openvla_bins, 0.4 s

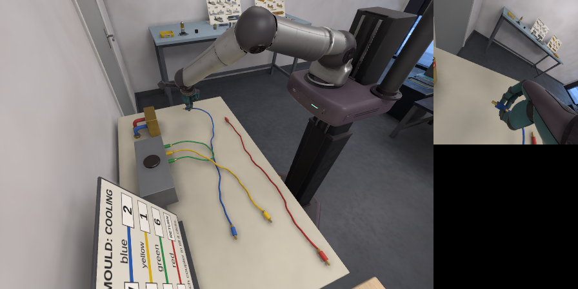R -137 -183 988, 1 71 70, 0 -70 71, 8, tips 15 37 123, 23 61 125, 6 59 124, -10 42 56, -22 42 50. Base. Camera 648, -1 -71 -70

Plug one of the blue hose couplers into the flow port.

124 139 121 127 101 103 0 128 128 128 128 128 128 128 128 128 128 128 128 128 128 128 128 128 128
